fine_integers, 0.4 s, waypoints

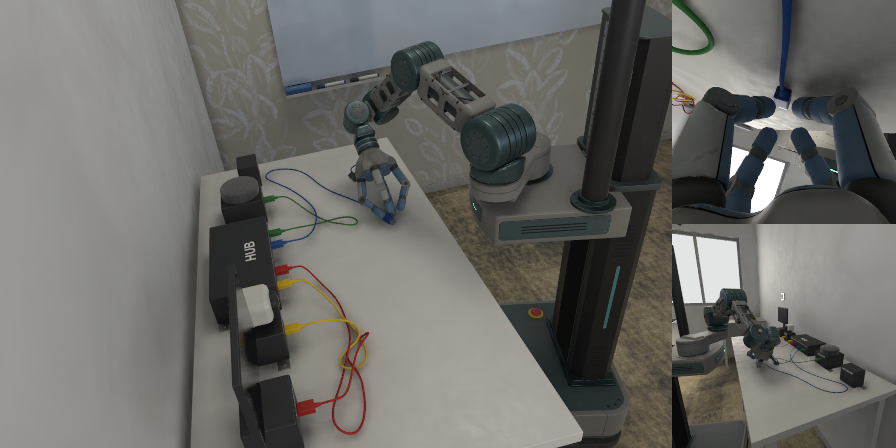R 375 31 36, -28 70 -65, -96 -15 25, 30, tips 0 -25 157, 24 0 157, 0 24 157, -24 0 158. Base. Camera 343 1134 778, 13 -81 -57, -99 -6 -13
37519,3094,3602,-18606,17923,10762,3041,0,-2537,15717,2447,0,15719,0,2403,15715,-2429,0,15767,0,0,0

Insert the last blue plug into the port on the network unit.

38522,3587,2680,-19093,21172,12142,2966,0,-2440,15713,2462,0,15715,0,2401,15724,-2445,0,15764,17,0,1
